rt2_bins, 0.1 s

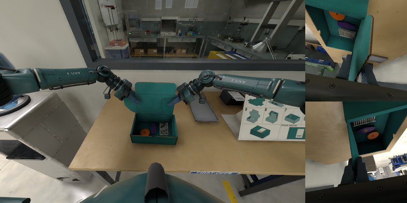R 529 -80 168, 1 71 -71, -100 2 1, 8. L 534 90 181, -1 -71 -70, 100 -1 0, 24. Base. Head 2 40. Camera 114 2 526, 77 2 -64, 3 -100 0

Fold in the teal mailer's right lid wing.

0 128 128 128 128 128 128 238 128 129 130 128 128 128 200 128 128 128 128 128
